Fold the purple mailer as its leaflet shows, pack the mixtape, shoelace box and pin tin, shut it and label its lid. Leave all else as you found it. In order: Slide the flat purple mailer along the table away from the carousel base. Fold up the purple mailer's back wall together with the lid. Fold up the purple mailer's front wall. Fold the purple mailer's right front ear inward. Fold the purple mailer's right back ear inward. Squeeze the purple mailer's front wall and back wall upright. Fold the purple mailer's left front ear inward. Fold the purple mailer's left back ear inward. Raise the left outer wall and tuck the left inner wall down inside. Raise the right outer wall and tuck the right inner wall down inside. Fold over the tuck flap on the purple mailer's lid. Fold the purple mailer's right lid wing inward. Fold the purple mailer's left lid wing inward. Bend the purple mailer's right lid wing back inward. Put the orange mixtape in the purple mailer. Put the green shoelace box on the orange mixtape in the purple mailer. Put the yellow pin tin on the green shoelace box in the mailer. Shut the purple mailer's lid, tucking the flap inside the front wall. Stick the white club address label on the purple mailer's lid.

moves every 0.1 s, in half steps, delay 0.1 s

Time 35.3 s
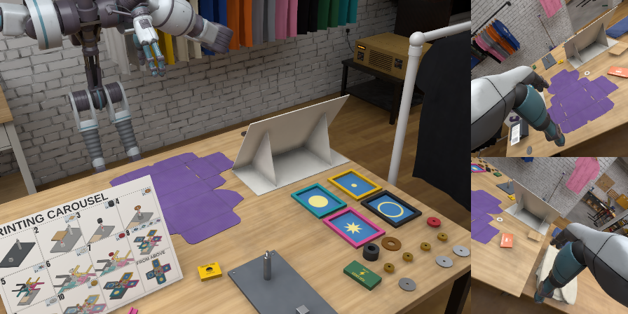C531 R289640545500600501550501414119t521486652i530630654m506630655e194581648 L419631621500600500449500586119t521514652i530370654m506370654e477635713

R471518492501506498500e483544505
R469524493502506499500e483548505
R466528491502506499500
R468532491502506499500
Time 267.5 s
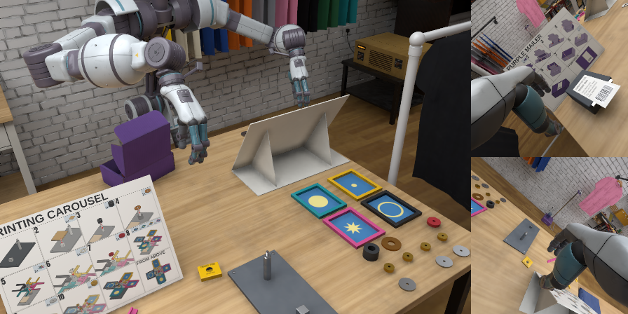C531 R465646497488599493552500414068t521514653i530602655m506603654e354609570 L559687664509599490489510599085t522494654i530389654m506389654e550666805

Re495452504
Re499462502
hold
hold
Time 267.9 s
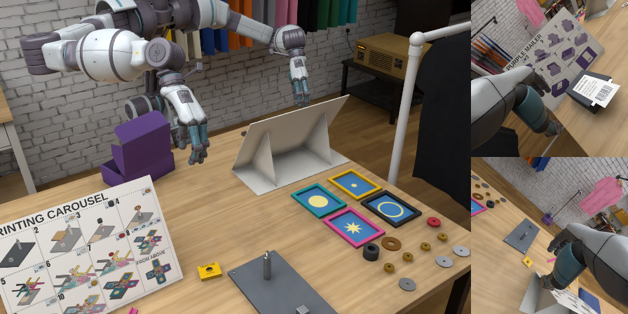C531 R465646497488599493552500414068t521514653i530602655m506603654e353599571 L559687664509599490489511599085t522494654i530389654m506389654e550666805

hold
hold
hold
R510532478500506500500
R520564454500512500500e543514491
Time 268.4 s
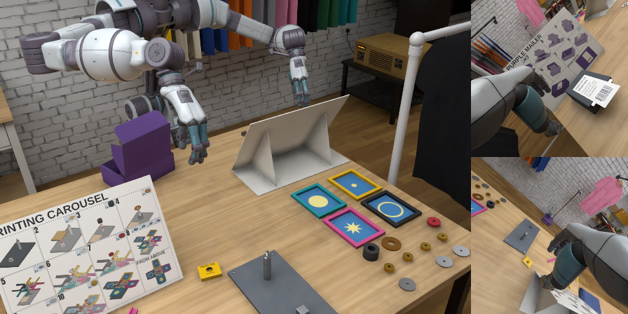C531 R465646497488599493551500414068t521514653i530602655m506603654e354600570 L559687664509599490489511599085t522494654i530389654m506389654e550666805

R528582446500514500500
R529578443500514500500
R528578446498514501500
R525578449498516499500
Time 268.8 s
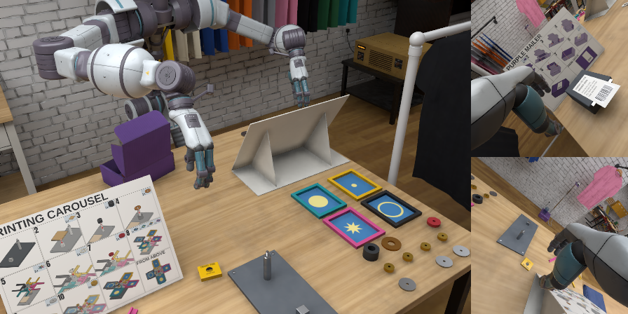C531 R470661487487599495543501410068t521514653i530602655m506603654e363604569 L559687664509599491489510599085t522494654i530389654m506389654e550666805

R523578451498516499500e564530498
R517580451498514499500e566530497
R512584455498514499500e557536502
R503592460498516499500e549544504
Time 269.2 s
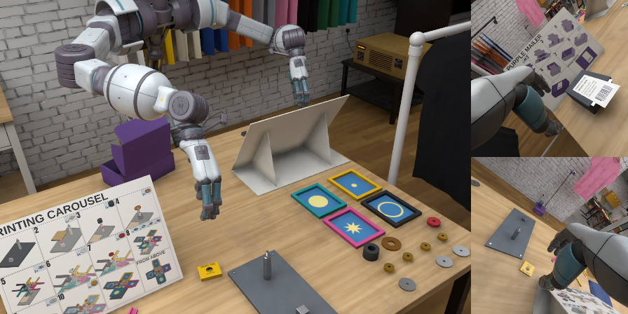C531 R474679475487599496531501405068t521514653i530602655m506603654e380612568 L559687664509599490489511599085t522494654i530389654m506389654e550666805

R497592463499516498500e547548505
R495586468499514498500e546546507
R498554480498510499500e529528506
hold
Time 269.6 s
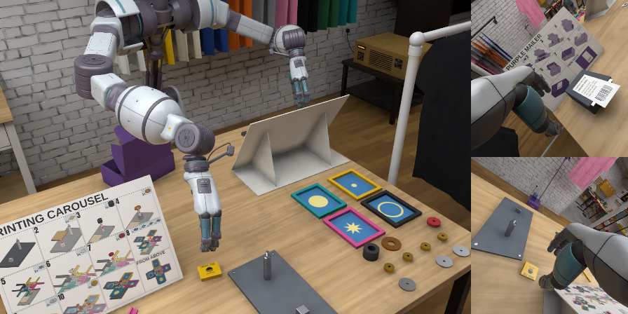C531 R474696468488599498522501402068t521514653i530602655m506603654e388620569 L559687664509599491489510599085t522494654i530389654m506389654e550666805

hold
hold
hold
hold
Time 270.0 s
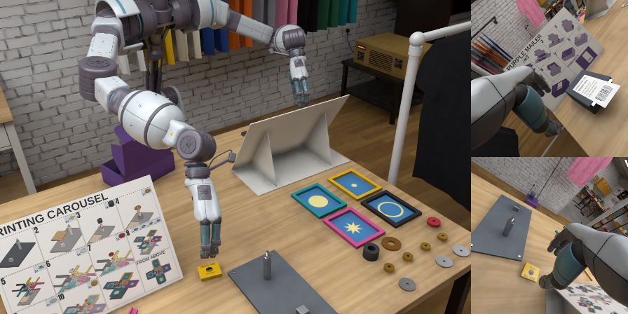C531 R474698467488599497520500402068t521514653i530602655m506603654e390621569 L559687664509599490489511599085t522494654i530389654m506389654e550666805

hold
R498498501
R498498501
hold
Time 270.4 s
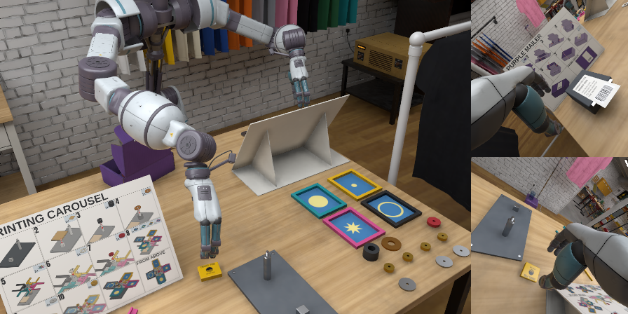C531 R474698467488599497520500402068t521514653i530602655m506603654e389621569 L559687664509599490489511599085t522494654i530389654m506389654e550666805

hold
hold
R501538502501500498500
R502576506
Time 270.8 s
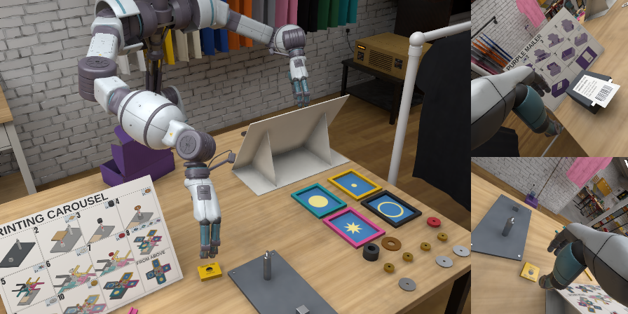C531 R474700467489599497520500402068t521514653i530602655m506603654e390622569 L559687664509599490489511599085t522494654i530389654m506389654e550666805

R502594506
R503582503499500498500
R502566501e515528508
R499552502e514522506
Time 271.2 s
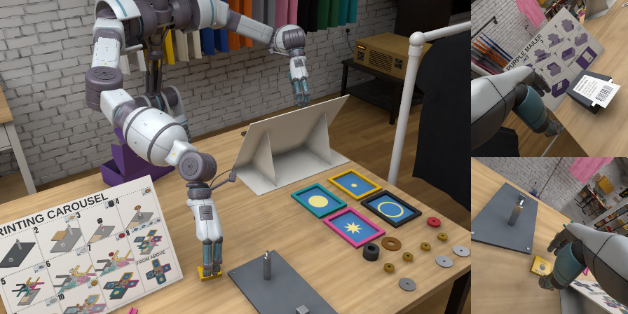C531 R474719468490599498520500402068t521514653i530602655m506603654e393631571 L559687664509599491489510599085t522494654i530389654m506389654e550666805

R500534500e511516507
R501526502e510514505
R501516502
hold
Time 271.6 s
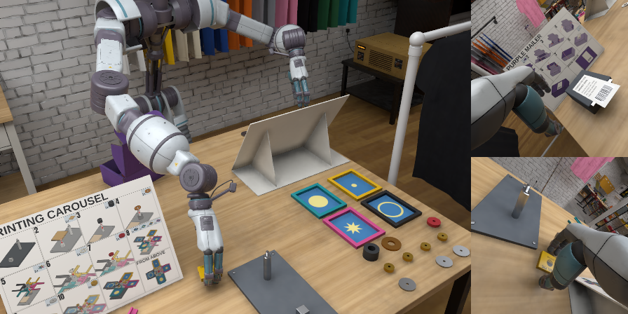C531 R475724468490599498520500402068t521514653i530602655m506603654e395634572 L559687664509599490489511599085t522494654i530389654m506389654e550666805

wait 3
R499498498t500501500i500498500m500498500
Rt500504500i500495500m500495500
hold
Rt500504500i500495500m500495500
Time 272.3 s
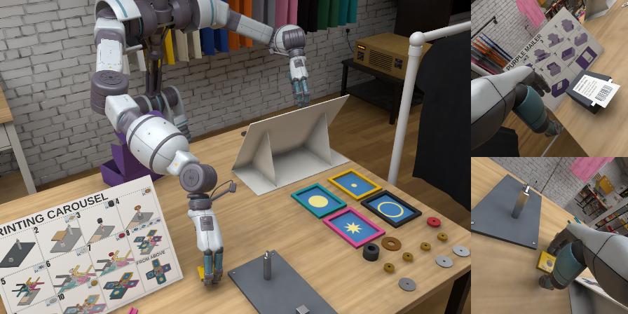C531 R474724468490599498520500402063t521516654i530599655m506600654e395634572 L559687664509599490489511599085t522494654i530389654m506389654e550666805

Rt500504500i500495500m500495500
Rt500504500i500495500m500495500
Rt500504500i500495500m500495500
Rt500504500i500495500m500495500
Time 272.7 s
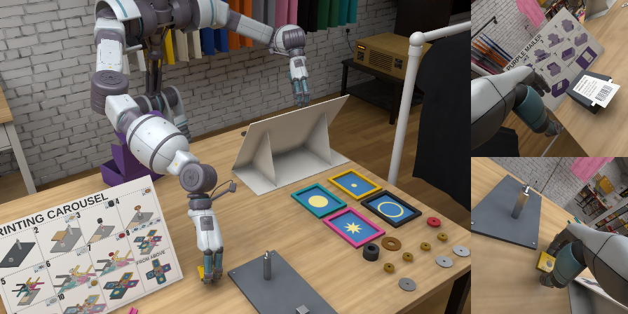C531 R474724468490599498520500402052t522521654i530593655m506594654e395634572 L559687664509599490489511599085t522494654i530389654m506389654e550666805

Rt500504500i500495500m500495500
Rt500505500i500495500m500495500
Rt499500500i500498500m500501500
Rt500504499i500498499m500500499
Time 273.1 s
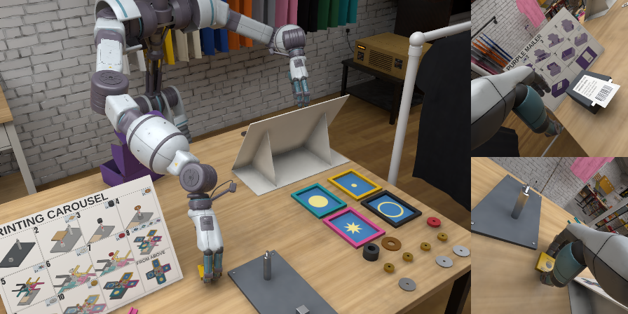C531 R474724468490599498520500402046t522523654i530588655m506590655e395634572 L559687664509599490489511599085t522494654i530389654m506389654e550666805

Rt500508498i500496499m500498499
Rt501511498i500495499
Ri500494499m500497500
Ri500493499m500496499
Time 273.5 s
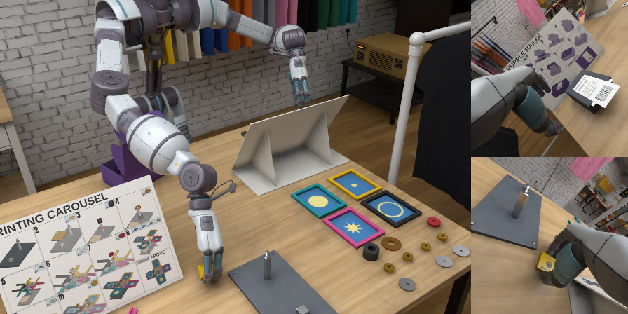C531 R474724468490599498520500402044t522525653i530588655m506590654e395634572 L559687664509599490489511599085t522494654i530389654m506389654e550666805

hold
hold
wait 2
R501498502
hold
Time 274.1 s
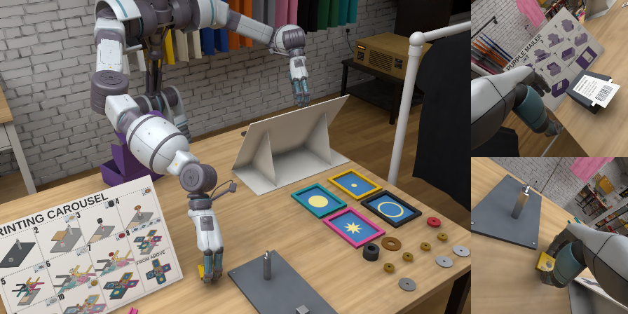C531 R474724468490599498520500402044t522524653i530588655m506590654e395634572 L559687664509599490489511599085t522494654i530389654m506389654e550666805

hold
hold
R500478500
R500452500
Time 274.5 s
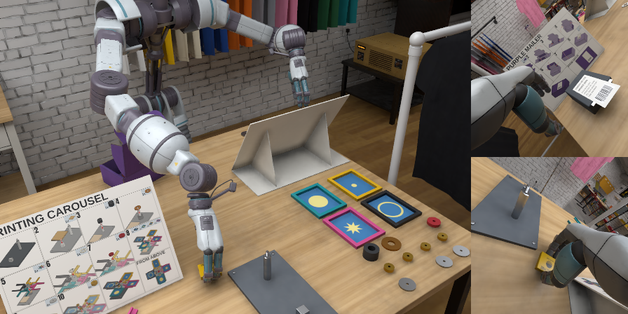C531 R475722469490599498520500402044t522524653i530588655m506590654e394633572 L559687664509599490489511599085t522494654i530389654m506389654e550666805

R500428500
R497422505500498500500
R494418516500494500500e455452488
R494420535502488499500e438448489
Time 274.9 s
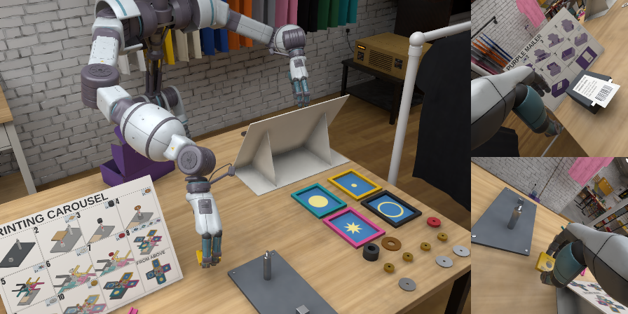C531 R474706470490599497522499402044t522524653i530588655m506590654e387625569 L559687664509599490489511599085t522494654i530389654m506389654e550666805

R492428557502480499500e418454491
R487440577502474501500e407464494
R483450584502470501500e406470499
R481454583502468499500e407474504
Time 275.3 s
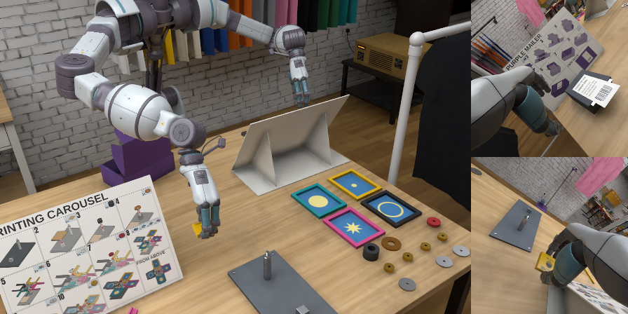C531 R472692485490599495539499408044t522524653i530588655m506590654e368616568 L559687664509599490489511599085t522494654i530389654m506389654e550666805

R474462581502466499500e409480510
R469472578502464499500e412486513
R468476574502464499500e415488517
R466482575504464501500e422492517
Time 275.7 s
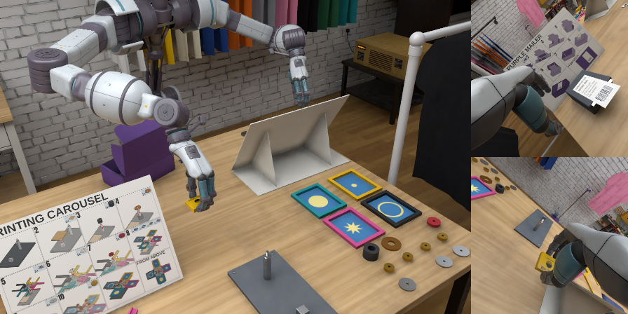C531 R466685501492599492561499421044t522524653i530588655m506590654e349612571 L559687664509599490489511599085t522494654i530389654m506389654e550666805

R466480575504464501500e423492521
R466478575502464501500e427492522
R466476575502464499500e430492523
R464482575504464501500e436496523
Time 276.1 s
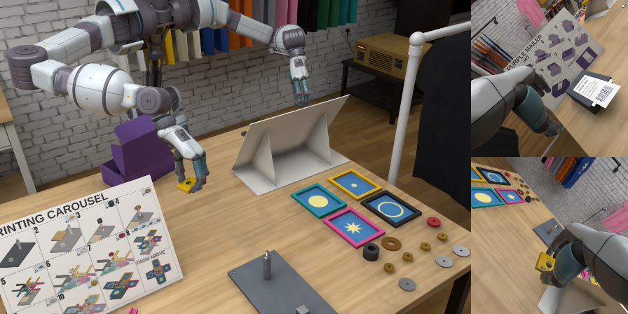C531 R458681517494599490580499440044t522524653i530588655m506590654e333611575 L559687664509599490489511599085t522494654i530389654m506389654e550666805

R465478573504464499500e437494527
R468478568502466499500
R479488542502478499500
R492500515
